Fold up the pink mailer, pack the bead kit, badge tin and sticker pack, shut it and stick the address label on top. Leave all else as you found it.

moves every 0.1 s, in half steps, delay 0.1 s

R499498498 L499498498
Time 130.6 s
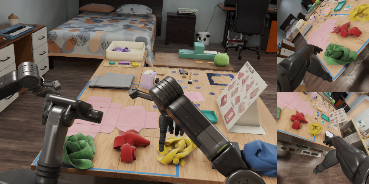C522 R530632477500600500539500592096t515488623i521606624m504606625r487607622l472604602e569626409 L425646540500600500461500408096t515512623i521394624m504394625r487393622l472396602e346635510

R499492496 L499492496
R498482494502500499500e502496512 L498482494502500499500e507498506
R497468492e501488515 L498468494e507490506
R497458492502500499500e500474511 L497456492e507476502
R498452494e496464506 L498450494e508466499
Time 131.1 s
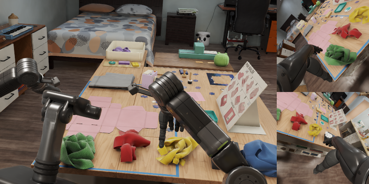C522 R529627476500600501539499592096t515488623i521606624m504606625r487607622l472604602e569624410 L425641539500600501461501408096t515512623i521394624m504394625r487393622l472396602e346633510

R496444495e494458507 L499442496502500499500e509460497
R499446496e493458505 L499446498e509462497
R500448500e493456498 L500448500e508458493
R500452500e493456494 L500452500e505458490
R499456498502500499500e493458492 L499456498e502458489
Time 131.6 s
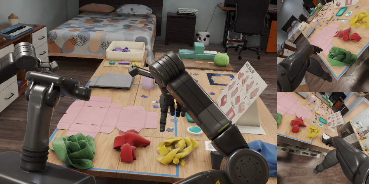C522 R529613475500600501539499592096t515488623i521606624m504606625r487607622l472604602e567613411 L424627539501600501461501408096t515512623i521394624m504394625r487393622l472396602e348623509

R499458498e493460494 L499458498e503462490
R500458500e493460494 L499458498e503462490
R500456500e492456495 L499456498e503460490
R499456498e492456495 L500456500e505460490
R499452498500500500500e492456495 L500452500e505458492
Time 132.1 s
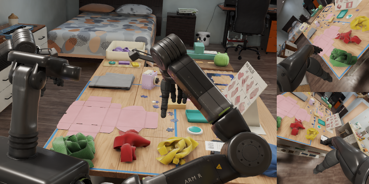C522 R529602476500600501539499592096t515488623i521606624m504606625r487607622l472604602e565602409 L424616538500600501461501408096t515512623i521394624m504394625r487393622l472396602e349612506

R500456500e492458496 L500456500e505462492
R500458500e492458496 L499458498e506462493
R500458500500500500500e493458494 L500460500e505462492
R500456500e492458496 L500456500500500500500e508462493
R500456500e493460498 L500456500e509464495
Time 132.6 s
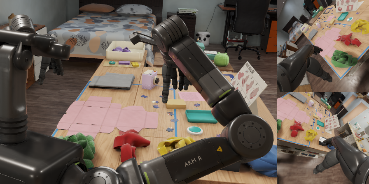C522 R529591476500600501539499592096t515488623i521606624m504606625r487607622l472604602e563591407 L425605539500600501461501408096t515512623i521394624m504394625r487393622l472396602e350602504

R501458502500500500500e493460498 L500458500498500501500e511466496
R501462502498500501500e493462498 L500462500e509470495
R501468502e495466498 L501468502e507474495
R500480500e497480499 L500480500e508486499
Re499494503 L500490500e511500502
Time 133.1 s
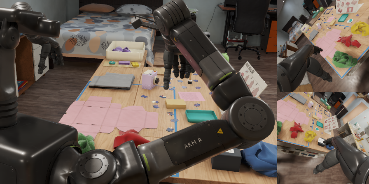C522 R530581477500600500539500592096t515488623i521606624m504606625r487607622l472604602e562581407 L425595540500600500461500408096t515512623i521394624m504394625r487393622l472396602e352593503

hold
R500496500 L500496500500500500500
R499496498
L499496496
hold
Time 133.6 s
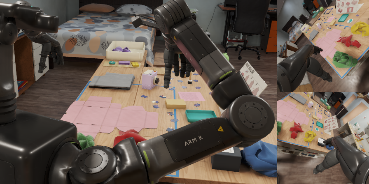C522 R530581477500600500539500592096t515488623i521606624m504606625r487607622l472604602e561580407 L425595540500600500461500408096t515512623i521394624m504394625r487393622l472396602e354594503

E513507
E538520
E572538
E605556
E630569
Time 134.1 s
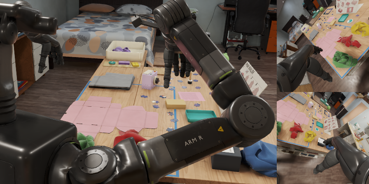C522 R530581477500600500539500592096t515488623i521606624m504606625r487607622l472604602e561580407 L425595540500600500461500408096t515512623i521394624m504394625r487393622l472396602e354594503

E642576
E640574
E623566
E593550
E557530
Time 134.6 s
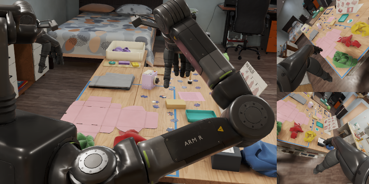C522 R530581477500600500539500592096t515488623i521606624m504606625r487607622l472604602e561580407 L425595540500600500461500408096t515512623i521394624m504394625r487393622l472396602e354594503

hold
hold
hold
hold
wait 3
B499502498
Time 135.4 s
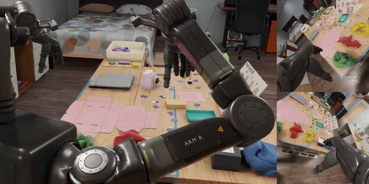C522 R530581477500600500539500592096t515488623i521606624m504606625r487607622l472604602e561580407 L425595540500600500461500408096t515512623i521394624m504394625r487393622l472396602e354594503

B499507494
B498512490
B497517486
B495522483
B495527478
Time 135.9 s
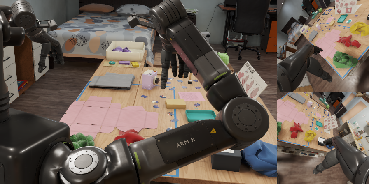C522 R527581475500600500542500591096t515488623i521606624m504606625r487607622l472604602e557580405 L424595541500600500458500409096t515512623i521394624m504394625r487393622l472396602e352594506

B494531475
L498498499 B493535471
B493539467
B493544463
B492549460
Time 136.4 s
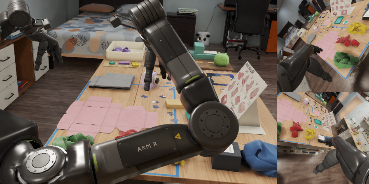C522 R517581469500600500552500586096t515488623i521606624m504606625r487607622l472604602e540580396 L422595545500600500448500414096t515512623i521394624m504394625r487393622l472396602e346594517

B491552458
B490555455
B490559451
B490561450
B490563448
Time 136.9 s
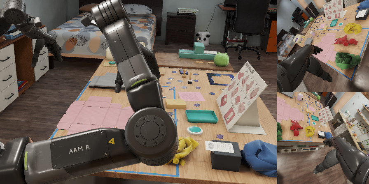C522 R499581462500600500565500576096t515488623i521606624m504606625r487607622l472604602e511580387 L418595553500600500435500424096t515512623i521394624m504394625r487393622l472396602e339594537

B489566445
B489568444
B489571442
B489571442
B488572441
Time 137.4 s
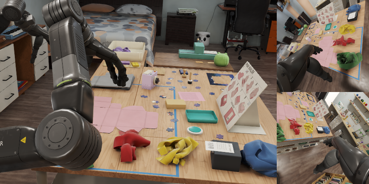C522 R476581457500600500579500561096t515488623i521606624m504606625r487607622l472604602e473580381 L415595563500600500421500439096t515512623i521394624m504394625r487393622l472396602e335594564

B488573441
B489574439
B489572441
B489573440
B489571442
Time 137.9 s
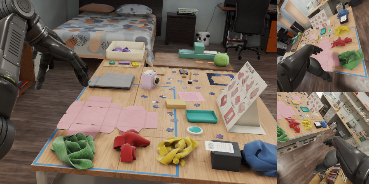C522 R450581458500600500591500542096t515488623i521606624m504606625r487607622l472604602e431580384 L414595575500600500409500458096t515512623i521394624m504394625r487393622l472396602e337594593

B489571441
B489568444
B489567445
B489565447
B490563448
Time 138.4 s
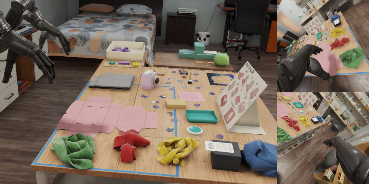C522 R427581464500600500597500522096t515488623i521606624m504606625r487607622l472604602e393580396 L416595586500600500402500478096t515512623i521394624m504394625r487393622l472396602e344594619

B490559451
B491557453
B491554456
B491550459
B492545463
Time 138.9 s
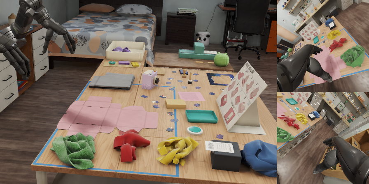C522 R409581473500600500600500505096t515488623i521606624m504606625r487607622l472604602e363580412 L420595595500600500400500495096t515512623i521394624m504394625r487393622l472396602e355594641

B493542465
B493538468
B493534472
B494530476
B495524480
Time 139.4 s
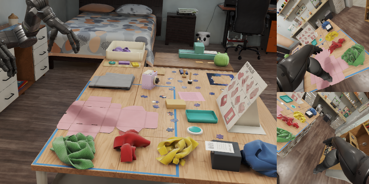C522 R398581480500600500600500493096t515488623i521606624m504606625r487607622l472604602e343580426 L423595600500600500400500507096t515512623i521394624m504394625r487393622l472396602e364594654

B496519484
B497515488
B498510492
B499504496
B500504498
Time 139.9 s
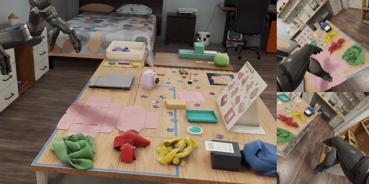C522 R394581484500600500599500488096t515488623i521606624m504606625r487607622l472604602e336580433 L424595602500600500401500512096t515512623i521394624m504394625r487393622l472396602e369594659

B500509496
B499517491
B499525486
B499533483
B498540479
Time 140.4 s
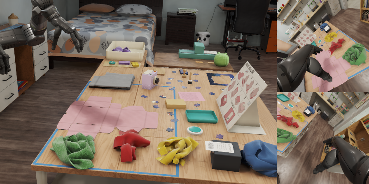C522 R392581488500600500599500485096t515488623i521606624m504606625r487607622l472604602e333580439 L426595605500600500401500515096t515512623i521394624m504394625r487393622l472396602e372594664

B498546475
B498551472
B498557470
B498561468
B498564466
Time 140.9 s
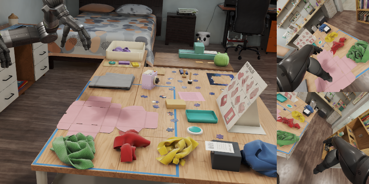C522 R387581505500600500597500475096t515488623i521606624m504606625r487607622l472604602e324580460 L433595618500600500403500525096t515512623i521394624m504394625r487393622l472396602e384594681

B498567465
B498568464
B498568464
B498566465
B498566465
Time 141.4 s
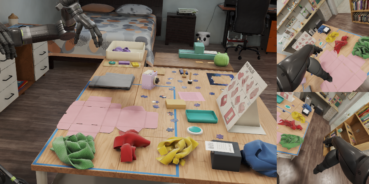C522 R385581529500600500593500463096t515488623i521606624m504606625r487607622l472604602e316580491 L445595635500600500407500537096t515512623i521394624m504394625r487393622l472396602e404594703

B498563467
B498560469
B498554471
B498549474
B498543477
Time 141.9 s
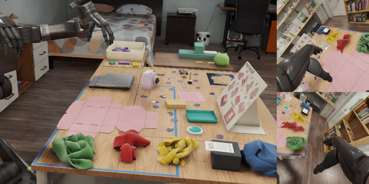C522 R385581549500600500588500452096t515488623i521606624m504606625r487607622l472604602e312580521 L457595648500600500412500548096t515512623i521394624m504394625r487393622l472396602e425594720

B498535481
B498529484
B499521489
B499513494
hold
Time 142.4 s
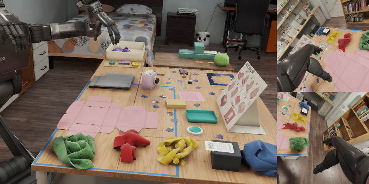C522 R385581560500600500585500447096t515488623i521606624m504606625r487607622l472604602e311580538 L463595654500600500415500553096t515512623i521394624m504394625r487393622l472396602e437594729

hold
B500500500
E490504
E465512
E432523
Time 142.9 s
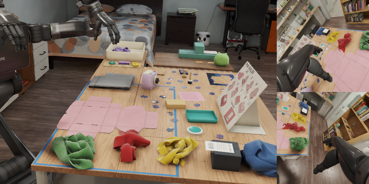C522 R385581559500600500585500447096t515488623i521606624m504606625r487607622l472604602e311580539 L463595653500600500415500553096t515512623i521394624m504394625r487393622l472396602e438594730

E402533
E389537
E395535
E420526
hold
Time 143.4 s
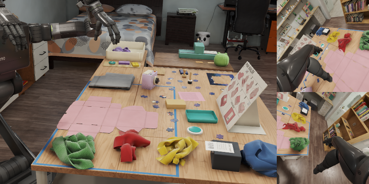C522 R385581560500600500585500447096t515488623i521606624m504606625r487607622l472604602e311580539 L463595654500600500415500553096t515512623i521394624m504394625r487393622l472396602e438594730

hold
hold
hold
hold
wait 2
R498504500 L498504500e503514494
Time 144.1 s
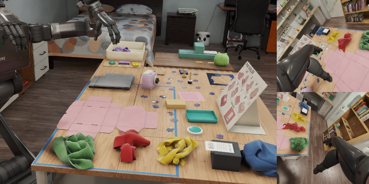C522 R385581560500600500585500447096t515488623i521606624m504606625r487607622l472604602e311580539 L463595654500600500415500553096t515512623i521394624m504394625r487393622l472396602e438594730

R500518500e514528496 L500518500e511546475
R502532500e523550493 L502534500e516572464
R502540500e527556493 L502540500e518580460
R498530500e519544494 L498530500e516566462
R494514503e514526496 L494512503e511544469
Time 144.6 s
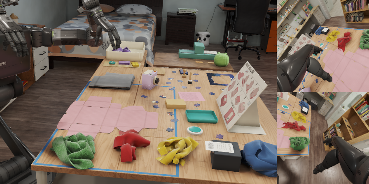C522 R386588559500600500585500447096t515488623i521606624m504606625r487607622l472604602e315589538 L464603653500600500415500553096t515512623i521394624m504394625r487393622l472396602e441606724

R492496505 L492496505e504516481
hold
hold
hold
hold
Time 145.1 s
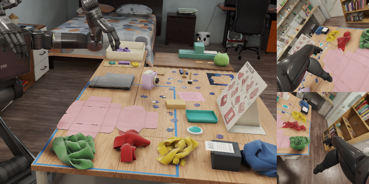C522 R385589560500600500585500447096t515488623i521606624m504606625r487607622l472604602e316592537 L463603654500600500415500553096t515512623i521394624m504394625r487393622l472396602e442612720

Lm500503500
Li498500500m500520498r500513502l500503502
Li496500500m500547483r500546492l502524507
Li495500500m502556459r502561468l506556494
Lm502541454r503551450l507562465
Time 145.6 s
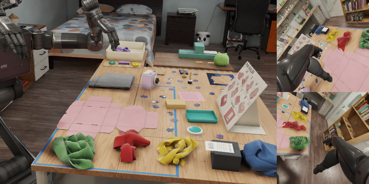C522 R385589560500600500585500447096t515488623i521606624m504606625r487607622l472604602e316592537 L463603654500600500415500553086t515512623i518395624m504428617r487424620l473410608e442612720

Li498500500m502517466r502523454l505539452
Lr501505474l501510466
Ll500498487
Lm500500499r500499497l500499496
Rt500498500i500503499m500501500
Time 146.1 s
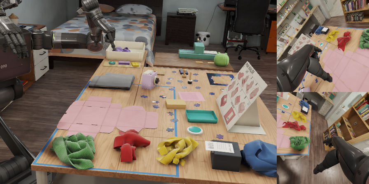C522 R385589560500600500585500447096t515488623i521606624m504606625r487607622l472604602e316592537 L463603654500600500415500553072t515512623i516395624m506457575r490460567l478461562e442612720

Rt500492496i500510495m500506497r500503499l500501499
Rt499484491i500517489m500512492r500509495l499506496 Ll501500499
Rt501480487i500520485m500520486r500516490l498513490
Rt500483487i500516487m500515488r500517487l498517486
Rt501490491i500509491m500512491l498515485 Ll500500499
Rt502496495m500506495r500508493l499509490
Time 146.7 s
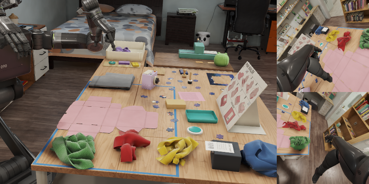C522 R385589560500600500585500447096t515468611i521626611m504624613r487621613l470615594e316592537 L463603654500600500415500553072t515512623i516395624m506457575r490460566l479461560e442612720

Rt500499498r500506495
Rr500504497l499503496
R498500504
R501504508502498502500
R506510515506494503500
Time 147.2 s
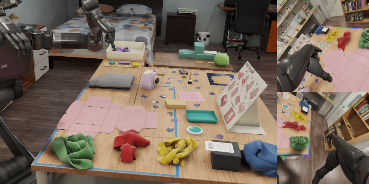C522 R385589560500600500585500447096t515464606i521629607m504630608r487631605l470623586e316592537 L463603654500600500415500553072t515512623i516395624m506457575r490460566l478461560e442612720

R509518523510490503500
R512526533515486504500e506508499
R513532543519482508500e506508499
R514536553525480509500e510508501
R513542563531480511500e512518499
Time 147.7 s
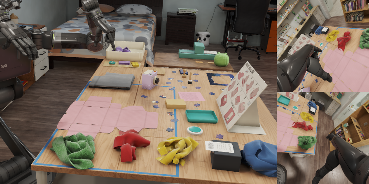C522 R388595567495599510590509457096t515464606i521629607m504630608r487631605l470623586e318594537 L463603654500600500415500553072t515512623i516395624m506457575r490460566l478461560e442612720

R510544573536478512500e516520500
R507544584542476515500e518524500
R502542592548476519500e516522500
R497534597555480520500e516526500
R491526602561482523500e516532500
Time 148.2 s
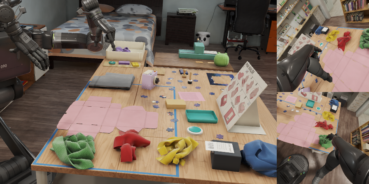C522 R390606588477589540593532483096t515464606i521629607m504630608r487631605l470623586e322599537 L463603654500600500415500553072t515512623i516395624m506457575r490460566l478461560e442612720

R489516602567484527500e518536502
R489502600572488530500e516536502
R490490594574494536500e516538502
R494478585577498542500e514542502
R504466572580504547500e517544506
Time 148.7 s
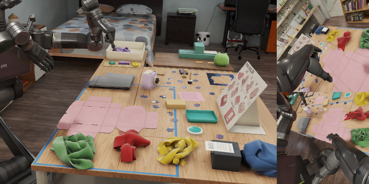C522 R387608615452543577582554521096t515464606i521629607m504630608r487631605l470623586e327607538 L463603654500600500415500553072t515512623i516395624m506457575r490460566l478461560e442612720

R517458559580508553500e515546506
R533458541579512560500e515548508
R551464524578516568500e515550508
R570476510573520576500e513550511
R589492500570524585500e513550513
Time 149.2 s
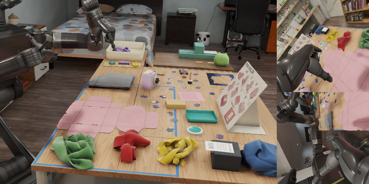C522 R393595629458460582555560558096t515464606i521629607m504630608r487631605l470623586e331619540 L463603654500600500415500553072t515512623i516395624m506457575r490460566l478461560e442612720

R608506492567526593500e516542514
R625526488562526602500e522534518
R637544487555524611500e530522519
R636560491549522613500e536508520
R624576494545520614500e538500520
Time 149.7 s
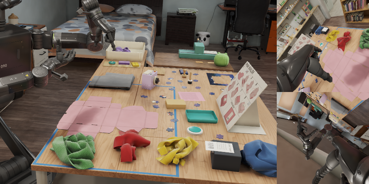C522 R426597626533417544520552583096t515464606i521629607m504630608r487631605l470623586e337628544 L463603654500600500415500553072t515512623i516395624m506457575r490460566l478461560e442612720

R602590499543520610500e539494522
R581604505538518608500e539492522
R556612512534516603500e539490522
R534616516531518599500e537488522
R509614523529516593500e532488520
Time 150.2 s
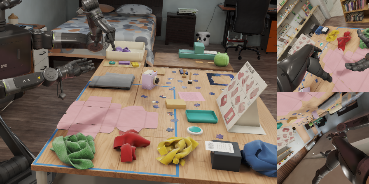C522 R454624625597476510496524597096t515464606i521629607m504630608r487631605l470623586e347628550 L463603654500600500415500553072t515512623i516395624m506457575r490460566l478461560e442612720

R491606523524516590500e531486521
R475600525520514584500e528488519
R463588526517514577500e526486519
R457578525512514571500e524490519
R452562523509512563500e522490518
